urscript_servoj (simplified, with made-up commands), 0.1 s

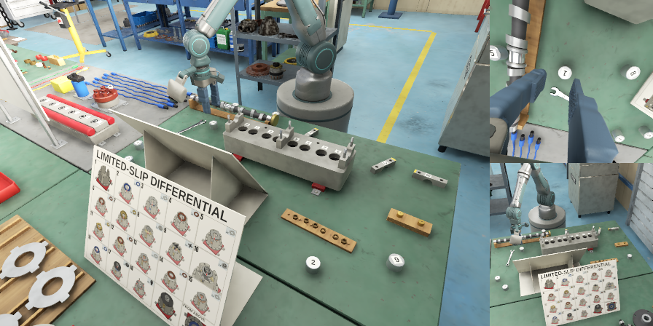R joints 33 21 113 0 46 56, 435 -262 94, -1 0 -100, 100 2 -1, 43. Torso joints 83. Base. Camera 1149 429 633, -61 -46 -64, -55 83 -7
servoj([0.5726, 0.3650, 1.9679, -0.0050, 0.8106, 0.9787])
rq_move(133)
set_torso([0.083])
set_base([0.000, 0.000, 0.0000])

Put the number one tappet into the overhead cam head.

servoj([0.5711, 0.3909, 1.9884, -0.0001, 0.7583, 0.9888])
set_base([0.000, 0.000, 0.0001])
